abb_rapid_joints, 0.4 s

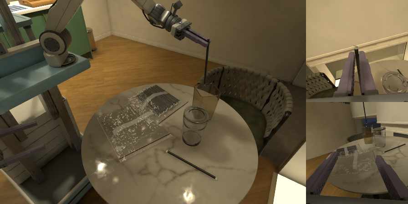R joints 40 53 138 71 82 7, 567 -126 973, 34 94 -7, 89 -35 -29, 80. L joints 38 32 100 112 47 38, 862 438 1146, 96 -9 -25, -13 -98 -12, 8. Torso joints 713. Camera 1072 -223 1411, -43 63 -64, 83 56 0
T_ROB_R: MoveAbsJ [39.6,53.0,137.6,71.4,82.5,6.6], vmax, fine, tool0;
T_ROB_R: g_MoveTo 80.0;
T_ROB_L: MoveAbsJ [38.5,31.6,100.1,112.3,46.6,38.3], vmax, fine, tool0;
T_ROB_L: g_MoveTo 8.5;
Set_torso [713.3];

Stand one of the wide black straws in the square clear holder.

T_ROB_L: MoveAbsJ [39.2,32.3,100.0,115.9,47.1,38.4], vmax, fine, tool0;
T_ROB_L: g_MoveTo 8.9;
